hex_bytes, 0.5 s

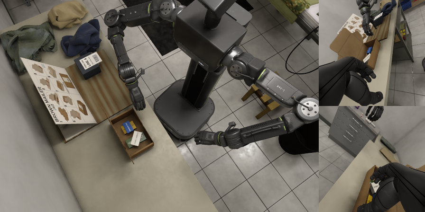R -60 1217 477, 5 99 -10, 43 -11 -90, 59, tips 13 4 105, 18 76 105, 3 75 105, -10 77 102, -23 77 91. L 254 1153 265, 0 100 0, 96 0 -27, 30, tips 13 -18 104, 18 -61 106, 3 -61 105, -10 -61 102, -23 -63 92. Base. Camera 2189, 3 94 35, 100 -3 0

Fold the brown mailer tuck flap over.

8028088018008008004248008008008008008008008008008008008008008008007FB807803800800800A09800800800800800800800800800800800800800800800A24D6B580
